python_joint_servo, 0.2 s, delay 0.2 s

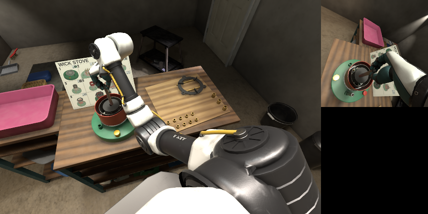R joints 40 -2 97 21 -104 -28, 568 -153 326, 3 0 -100, 77 63 2, 5, tips 16 36 124, 24 56 125, 6 57 125, -10 42 56, -22 42 51. Torso joints 459. Base. Head -39 52. Camera 51 -50 775, 48 -39 -79, -62 -78 0
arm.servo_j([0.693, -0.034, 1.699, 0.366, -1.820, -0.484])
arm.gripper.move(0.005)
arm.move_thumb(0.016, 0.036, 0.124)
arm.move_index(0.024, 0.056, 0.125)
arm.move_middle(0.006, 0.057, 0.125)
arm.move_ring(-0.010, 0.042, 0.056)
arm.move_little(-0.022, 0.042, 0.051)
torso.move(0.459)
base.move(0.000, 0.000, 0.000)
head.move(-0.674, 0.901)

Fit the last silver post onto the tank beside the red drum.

arm.servo_j([0.840, -0.149, 1.394, 0.495, -1.853, -0.867])
arm.gripper.move(0.000)
arm.move_thumb(0.016, 0.046, 0.121)
arm.move_index(0.023, 0.052, 0.124)
arm.move_middle(0.006, 0.052, 0.123)
arm.move_little(-0.022, 0.041, 0.051)
head.move(-0.673, 0.901)
